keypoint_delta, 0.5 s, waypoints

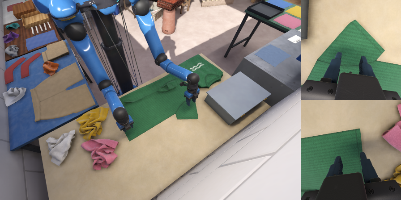R -202 877 317, 0 100 0, -84 0 -54, 43. L 251 878 508, 11 98 -17, -85 0 -53, 43. Base. Camera 1792, -5 85 52, 100 6 0

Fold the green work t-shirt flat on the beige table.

R500518500 L500518500 B500500500
